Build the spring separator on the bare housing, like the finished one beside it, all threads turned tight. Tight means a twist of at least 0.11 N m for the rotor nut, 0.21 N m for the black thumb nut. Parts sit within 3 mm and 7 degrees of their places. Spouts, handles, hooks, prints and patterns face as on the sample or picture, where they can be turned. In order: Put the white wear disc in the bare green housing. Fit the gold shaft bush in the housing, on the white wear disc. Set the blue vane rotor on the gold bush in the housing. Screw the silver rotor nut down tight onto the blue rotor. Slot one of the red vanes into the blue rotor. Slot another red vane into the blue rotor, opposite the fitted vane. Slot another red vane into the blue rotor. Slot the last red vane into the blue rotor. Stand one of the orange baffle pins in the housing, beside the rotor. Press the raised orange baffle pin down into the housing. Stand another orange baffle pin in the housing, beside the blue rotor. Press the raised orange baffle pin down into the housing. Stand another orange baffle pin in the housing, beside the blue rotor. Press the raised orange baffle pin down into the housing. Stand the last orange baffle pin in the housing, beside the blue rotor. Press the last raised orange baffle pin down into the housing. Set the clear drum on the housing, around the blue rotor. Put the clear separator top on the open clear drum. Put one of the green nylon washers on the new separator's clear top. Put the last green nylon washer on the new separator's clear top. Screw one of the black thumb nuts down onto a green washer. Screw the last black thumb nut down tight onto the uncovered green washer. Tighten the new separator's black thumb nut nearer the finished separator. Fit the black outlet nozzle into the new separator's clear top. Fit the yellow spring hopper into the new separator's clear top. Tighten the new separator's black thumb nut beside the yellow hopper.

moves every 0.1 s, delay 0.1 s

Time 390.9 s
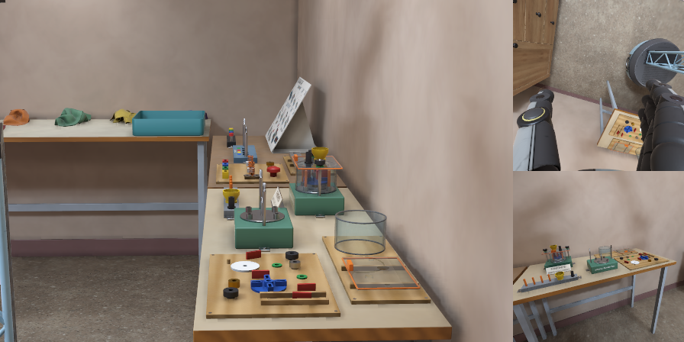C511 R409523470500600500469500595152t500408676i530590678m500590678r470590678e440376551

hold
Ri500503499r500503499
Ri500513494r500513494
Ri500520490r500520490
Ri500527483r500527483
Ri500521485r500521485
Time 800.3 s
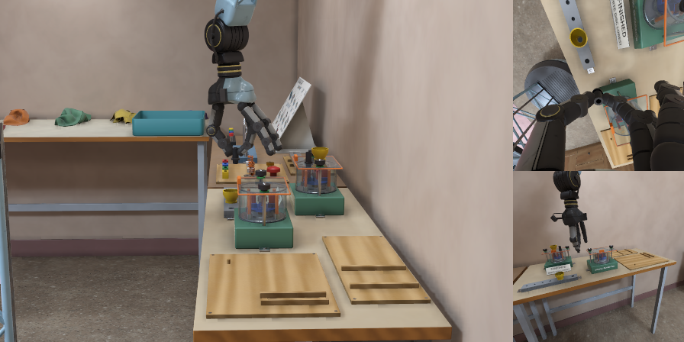C511 R490571691507600498595492470008t500483675i530601673m500514678r470598675e504394649

R516494436
R516503435500501500500
R516510439
R513516452
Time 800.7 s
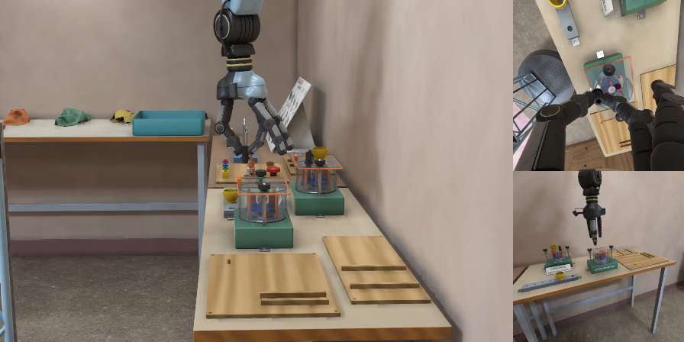C511 R497570665507600498595493470008t500483675i530598676m500514678r470596676e501391629

R508521470e502519476
R503519487e504520487
R501510497e502511493
hold
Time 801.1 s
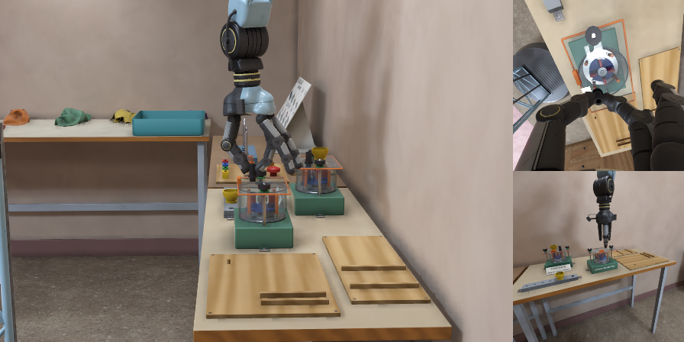C511 R500577653507600498595493470008t500483675i530598676m500514678r470596676e502397622

hold
hold
R500501499
R499503499
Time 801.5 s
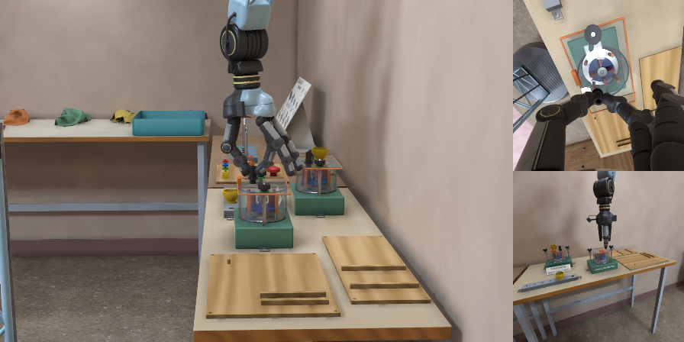C511 R500577653507600498595492470008t500483675i530598676m500514678r470596676e502397621

R499503499
R500503500500500499500
hold
hold
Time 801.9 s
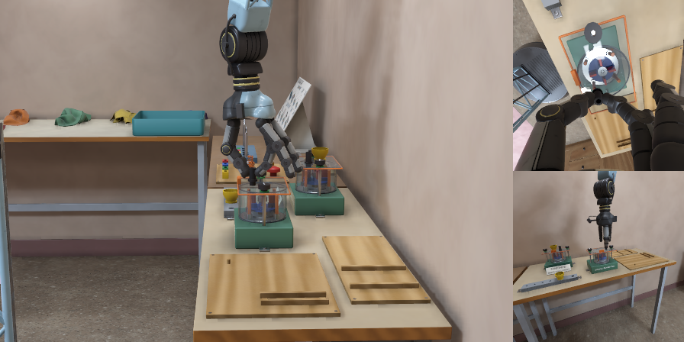C511 R500579653508600498595492470008t500483675i530598676m500514678r470596676e502399620

hold
hold
R500502500
hold
hold
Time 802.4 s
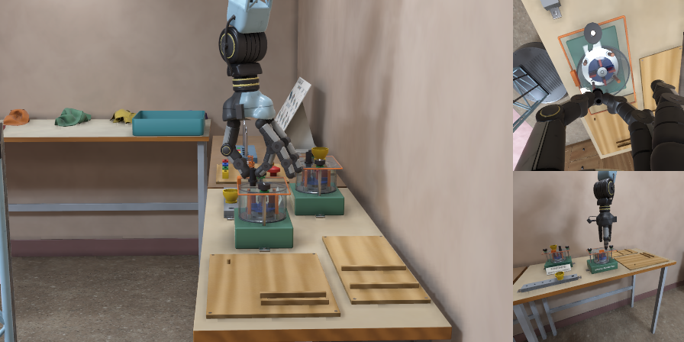C511 R500579653508600498595492470008t500483675i530598676m500514678r470596676e502400620

R500500500
R499501501
hold
hold
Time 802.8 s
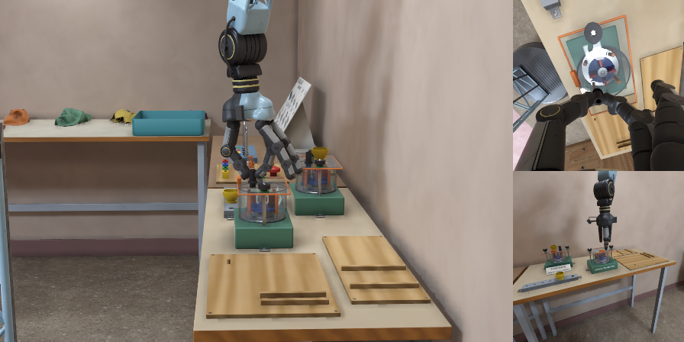C511 R500580653508600498595492470008t500483675i530598676m500514678r470596676e502400620

R500501500
R500502500
R500502500
hold
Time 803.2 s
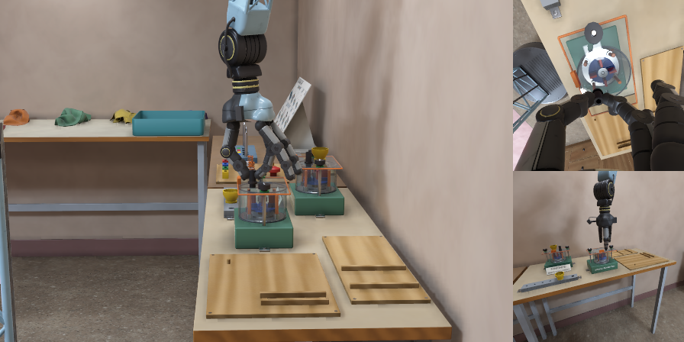C511 R500580653508600498595491470008t500483675i530598676m500514678r470596676e502400620

hold
R500504500
R500507500
R500509500
R500509500
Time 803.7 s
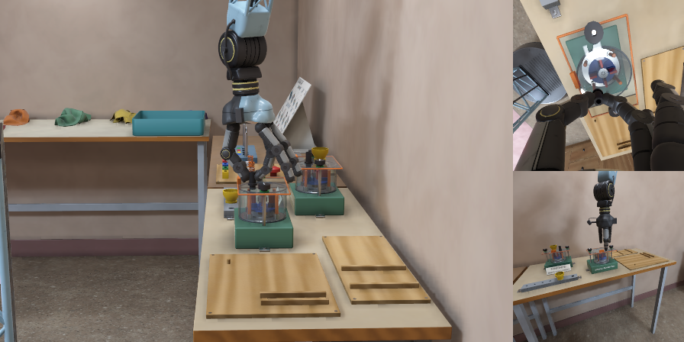C511 R500581653508600498595491470008t500483675i530598676m500514678r470596676e503402620

R500508500
hold
R500501500
R500498500
